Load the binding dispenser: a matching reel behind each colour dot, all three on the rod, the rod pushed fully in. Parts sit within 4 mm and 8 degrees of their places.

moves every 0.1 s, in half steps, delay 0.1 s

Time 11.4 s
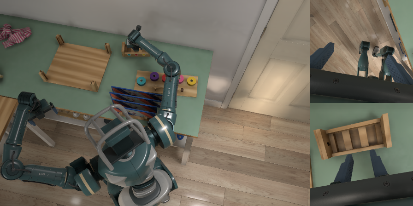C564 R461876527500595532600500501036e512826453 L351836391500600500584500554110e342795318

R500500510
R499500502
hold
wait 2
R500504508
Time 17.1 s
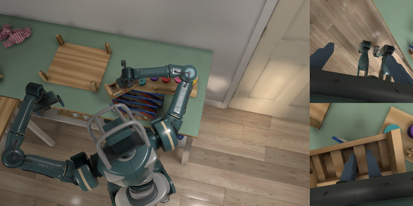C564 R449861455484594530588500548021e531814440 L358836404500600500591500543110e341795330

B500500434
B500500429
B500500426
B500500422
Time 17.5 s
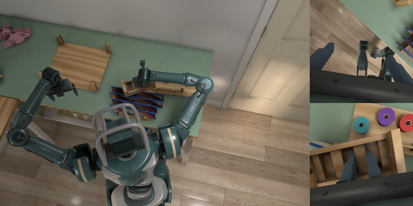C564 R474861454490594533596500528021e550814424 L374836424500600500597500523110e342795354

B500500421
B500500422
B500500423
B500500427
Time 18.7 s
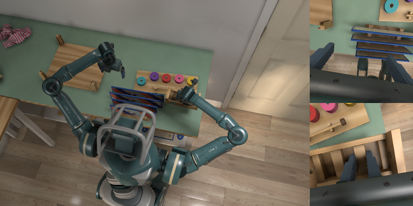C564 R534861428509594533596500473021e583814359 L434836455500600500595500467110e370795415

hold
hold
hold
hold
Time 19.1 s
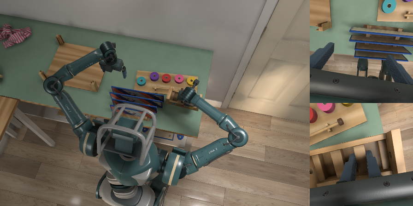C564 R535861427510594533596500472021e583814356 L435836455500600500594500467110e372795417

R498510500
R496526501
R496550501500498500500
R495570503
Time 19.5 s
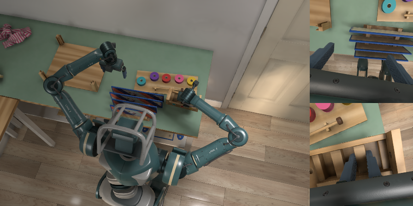C564 R535865428510594533596500472021e584815357 L435836455500600500594500467110e372795417

R497582503
R496584501500498502500e503530514
R498576499
R498566499
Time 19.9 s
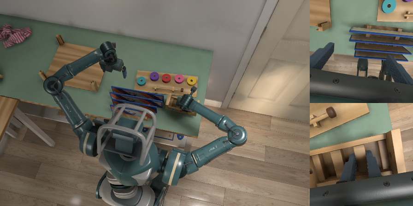C564 R534886428509594533596500473021e585823361 L435836455500600500594500467110e372795417

R500548498
R500530498
R500516498
R500506500
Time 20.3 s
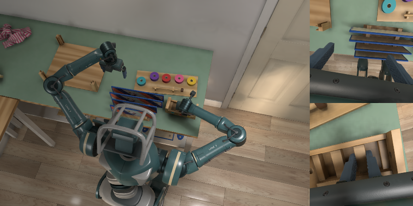C564 R534894428509594533596500473021e585826362 L435836455500600500594500467110e372795417

hold
hold
R500500500500500500514
hold
hold
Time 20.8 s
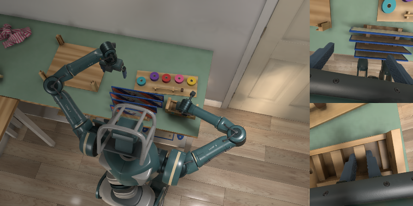C564 R534894428509594533596500473027e585827362 L435836455500600500594500467110e372795417

hold
R500498500
R500492500
R500474500
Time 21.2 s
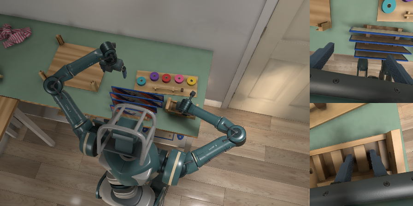C564 R534894428509594533596500473035e585827362 L435836455500600500594500467110e372795417

R500450500
R500428510502506500500e491464496
R503410528506518499500e481452507
R503420555511534493529
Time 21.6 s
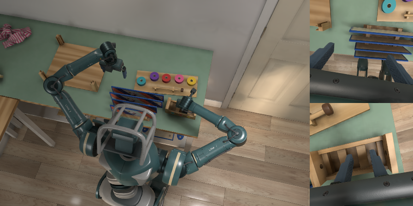C564 R534884429510594533596500472035e585822361 L435836455500600500594500467110e372795417

R506452583516552490500
R508482601520566487500
R509500605521570483500
R510510600518568479500
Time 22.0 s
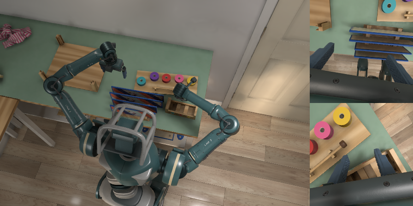C564 R535872445528589536579500439058e574814374 L435836455500600500594500467110e372795417

R511520596515566478500
R509530588513560478500
R506540577510552481500
R504538559506542484500
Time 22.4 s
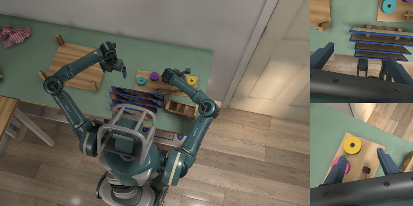C564 R537875466557579524540499408064e551818395 L435836455500600500594500467110e372795417

R502528534503524489500
R502516516503510495500
R503508505501504498500
hold
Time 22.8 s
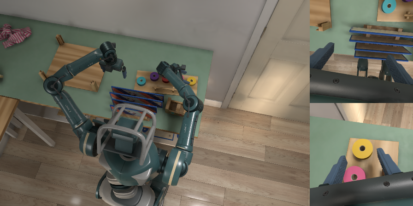C564 R537881475567573513519500402064e536827403 L435836455500600500594500467110e372795417

hold
hold
R511504502
R521510501500502500500
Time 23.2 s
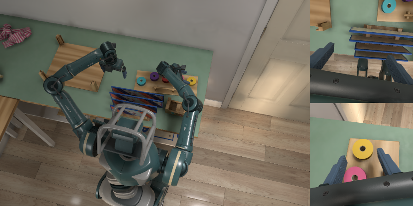C564 R537882475567573513519500402064e536827403 L435836455500600500594500467110e372795417

R529528501
R532546503500502502500
R521550501
R506542501
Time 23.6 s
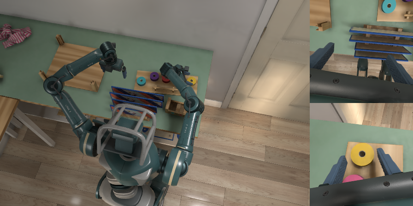C564 R543887475567573512518500402064e539830403 L435836455500600500594500467110e372796417

R500526500
R498514500500500500460
R500504500500498500460
R500500500500494500460
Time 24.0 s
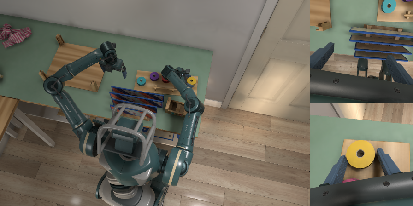C564 R544894475567573512517500402059e539834404 L435836455500600500594500467110e372796417

R500500500500496500490
R500500500500498500490
R500500500500500500490
hold
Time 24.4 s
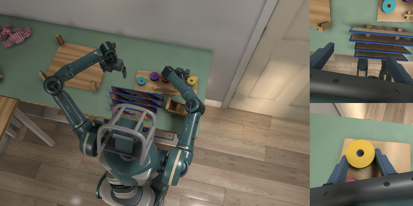C564 R544894475567573514520500402055e540833403 L435836455500600500594500467110e372796417

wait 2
R500494500
R500486500
R500464500
R500444498498504500500
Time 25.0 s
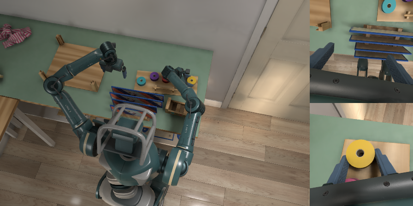C564 R544893475567573514520500402055e540833403 L435836455500600500594500467110e372796417

R499430486498522509500
R495430472500544516500
R494442465501558520500
R491462461501566522500
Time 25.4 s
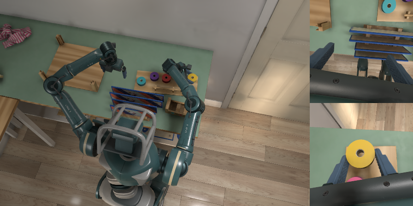C564 R543877471561579499498501400055e537827403 L435836455500600500594500467110e372795417

R491474461506568523500
R489480462510568524500
R489482464514570523500
R489482464515572521500e542476480
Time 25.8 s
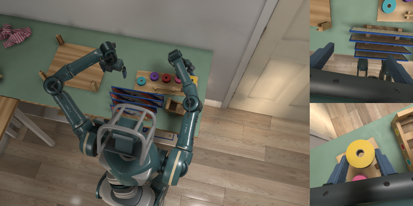C564 R541872464542588479454500411055e537826403 L435836455500600500594500467110e372796417

R488486466519572518500e558470469
R488488468522574515500
R491488469524576513500
R493488469527576510500
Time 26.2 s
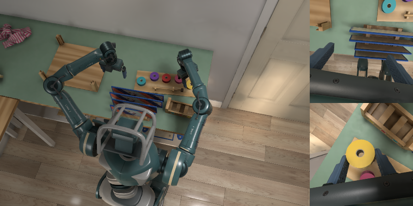C564 R538869455512597478411501455055e554821394 L435836455500600500594500467110e372795417

R493490471528576506500
R493492471529576501500
R495490472528578497500
R499492471528578495500
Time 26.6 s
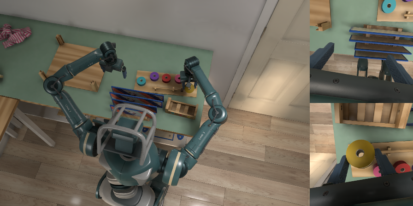C564 R537867450501600494400501503055e566818384 L435836455500600500594500467110e372795417

R501496471526576490500e529472450
R503496470525576486500
R503498468522576482500
R505502468518576479500
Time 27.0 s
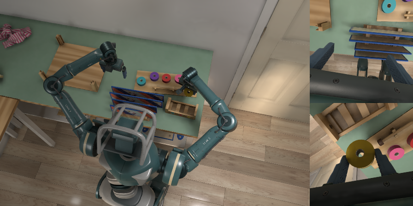C564 R538865442512598514423500564055e573811372 L435836455500600500594500467110e372795417

R506506466515576476500
R506508464512574474500
R506510464508572475500e464472521
R505514462506570474500
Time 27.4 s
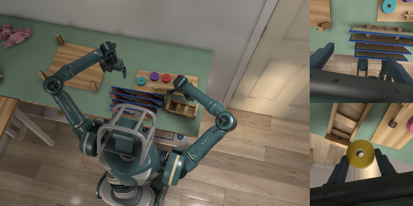C564 R539866436534593513463501593055e570806373 L435836455500600500594500467110e372795417

R505516462502568473500
R504518464498562476500
R502514473498546484500
R500510484498528490500
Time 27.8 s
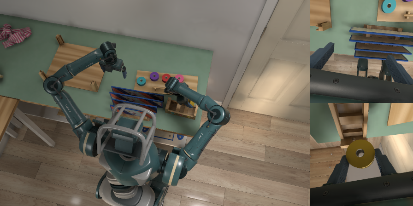C564 R540870427554583490517501598055e560804381 L435836455500600500594500467110e372795417

R500504492499514496500
R500502498
R500500500500500500500
hold
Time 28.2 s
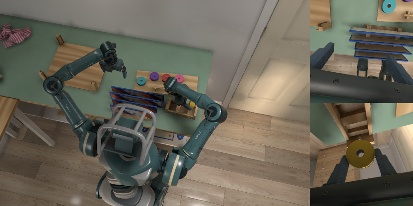C564 R540871425555582484526500596055e559804382 L435836455500600500594500467110e372795417

R498502500
R496508499
R494516499
R494526499
R496534501501500498500
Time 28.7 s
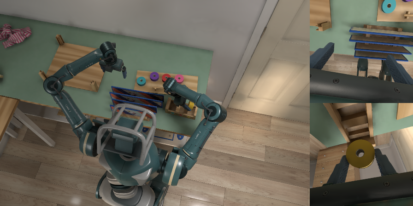C564 R539874425555582484526501596055e559805383 L435836455500600500594500467110e372795417

R500534500
R503532497
R507528496500498502500
R510522498
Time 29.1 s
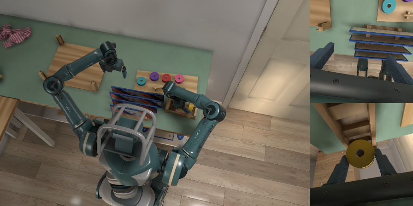C564 R539881425556581485526500597055e559808385 L435836455500600500594500467110e372795417

R510518498500500498500
R508518498499500494500
R502514500497500488500
R496512501494500483500
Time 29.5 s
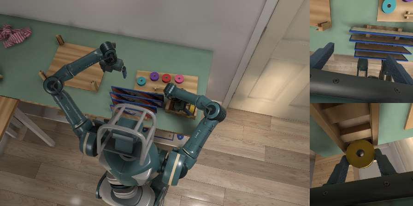C564 R541886425558580485526500597055e559810386 L435836455500600500594500467110e372795417

R494510501493500481500
R496506501496500483500
R498502500497500488500
hold
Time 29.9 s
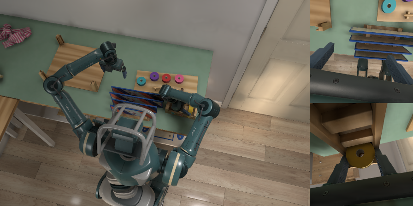C564 R540887425568571482526500597055e553812391 L435836455500600500594500467110e372795417

hold
hold
R500500500500500500510
hold
hold
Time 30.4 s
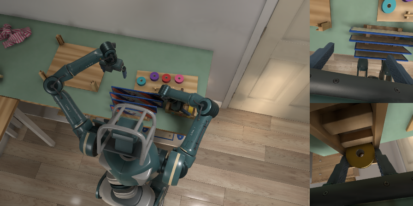C564 R540887425569570482526500597062e552812392 L435836455500600500594500467110e372795417

hold
R500498500
R500492500
R500476500
R500454500e498470484
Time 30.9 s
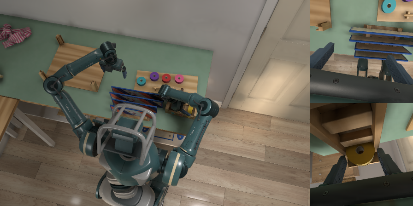C564 R540887425569570482526500597065e552812392 L435836455500600500594500467110e372795417

R494444516503500512500
R481448542509500531500
R471462560513500546500
R465480570515498554500
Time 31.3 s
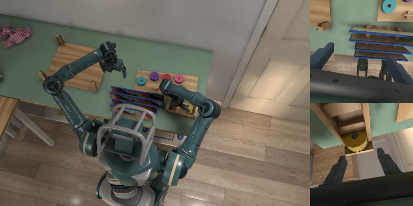C564 R538876429561578484526500597065e554806387 L435836455500600500594500467110e372795417

R464496572516498556500
R464502574516500556500
R462506573516500556500
R462506573516498556500
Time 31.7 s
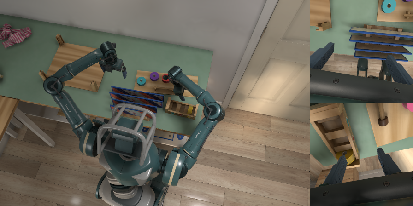C564 R530873445524597494525500597065e559811386 L435836455500600500594500467110e372795417

R462508575516498556500
R462510573516498556500
R460514573516498558500
R462518573516500558500
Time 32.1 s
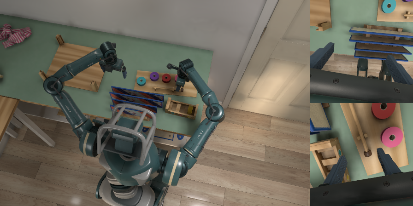C564 R522874460481598504523500597065e562822389 L435836455500600500594500467110e372795417

R464524571513500554500
R465528566512498551500
R471526552510498541500
R483518531506500525500
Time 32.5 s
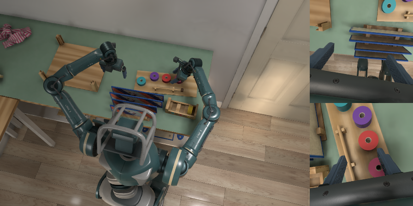C564 R514879476443581512522500598065e558838395 L435836455500600500594500467110e372795417

R493508514505502513500
R497502505
R500502500500500500500
hold
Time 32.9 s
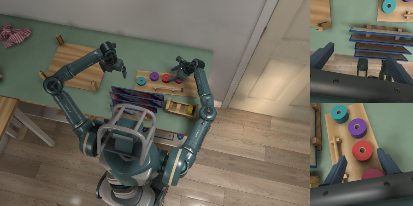C564 R511881480433573515522500597065e556843397 L435836455500600500594500467110e372795417

hold
R492506502500502500500
R483514506
R475532506500504500500
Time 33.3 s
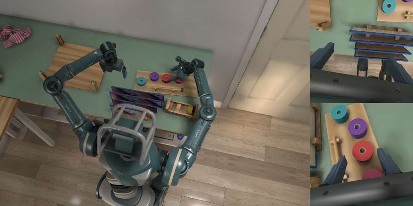C564 R511882480434573515523500597065e555843397 L435836455500600500594500467110e372795417

R473546507
R483548504
R495538503
R500524500
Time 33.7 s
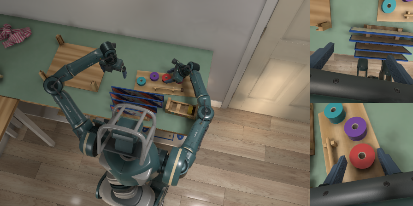C564 R506891481434573516524500597065e553847398 L435836455500600500594500467110e372795417

R502512500500500498460
R502504500500498498460
R500500500500494500460
R500500500500496500460
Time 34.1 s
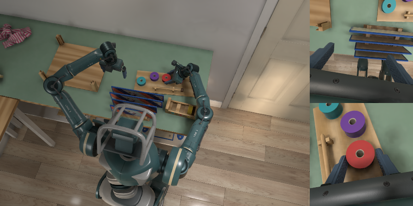C564 R506894482434574516524500597055e552849398 L435836455500600500594500467110e372795417

R498500500500498500490
R500500500500500500490
R500500500500500500490
hold
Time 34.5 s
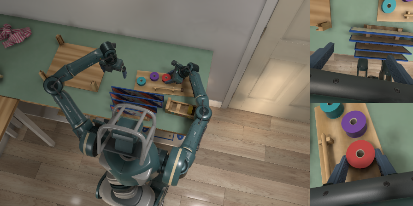C564 R506894482434574515522500598054e551849399 L435836455500600500594500467110e372795417

hold
R500496500
R500486500
R500468500
R501448498500500498500
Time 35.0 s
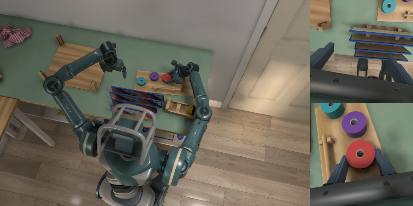C564 R506893482434574515522500598054e551848399 L435836455500600500594500467110e372795417

R506426484497500488500
R511416469494500477500
R518428448491502463500
R523448435487502454500
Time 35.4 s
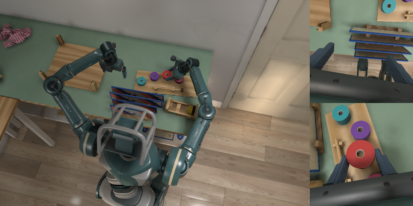C564 R507878478441580514522500598054e555838397 L435836455500600500594500467110e372795417

R526462428486500450500
R525472426485500448500
R527478426485502446500e491428480
R529482425485502446500
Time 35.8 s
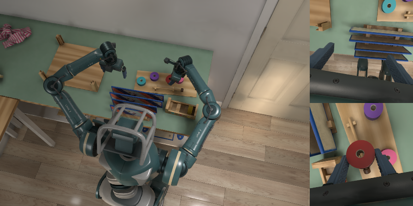C564 R513869463474596506523500597054e558821391 L435836455500600500594500467110e372795417

R529486425485500446500
R528492427485500446500
R527500426483502446500
R525510426483502448500
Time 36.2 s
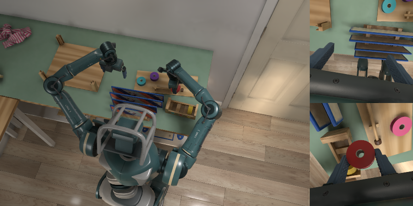C564 R520866445520598495525499597054e554806387 L435836455500600500594500467110e372795417

R525520432486502452500
R520526440488502458500e465476506
R513522460491500471500e464478505
R507514478494500485500e474484502
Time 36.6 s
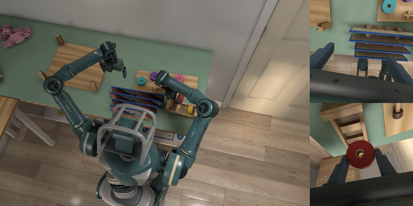C564 R525869432549586487526499596054e549802388 L435836455500600500594500467110e372795417

R502506491497500495500
hold
R500500500
hold
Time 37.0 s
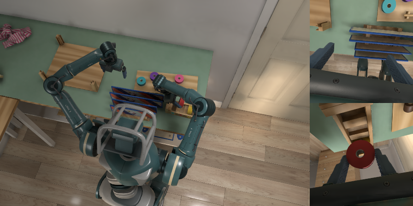C564 R526871429556582485526500597054e545800388 L435836455500600500594500467110e372795417

R500502500
R502510500500502500500
R504518499
R503528497500502500500
R503534497
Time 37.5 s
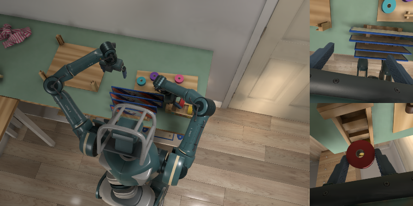C564 R526875429555582484528500596054e546802389 L435836455500600500594500467110e372795417

R506536499
R506532499
R507528496
R510522498
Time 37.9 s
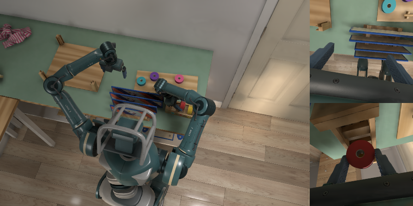C564 R528882428555582484528500596054e547805390 L435836455500600500594500467110e372795417

R512518497500500498500
R510518498499500496500
R502516500497500488500
R496512501493500481500
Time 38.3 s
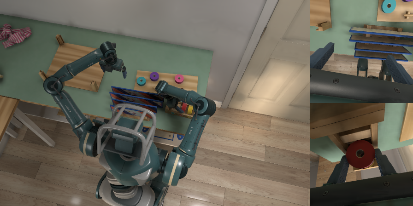C564 R530886428557580484528500596054e547807391 L435836455500600500594500467110e372795417

R494508501493500479500
R496506501496500483500
R498502500498500490500
hold
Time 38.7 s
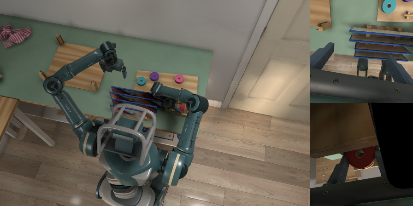C564 R529888428568571481528500596054e540809396 L435836455500600500594500467110e372795417

hold
R500500500500500500510
hold
hold
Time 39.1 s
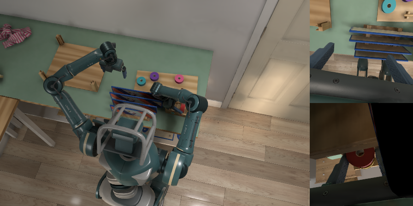C564 R528888428568570480528500596064e539809396 L435836455500600500594500467110e372795417

hold
hold
R500496500
R500486500
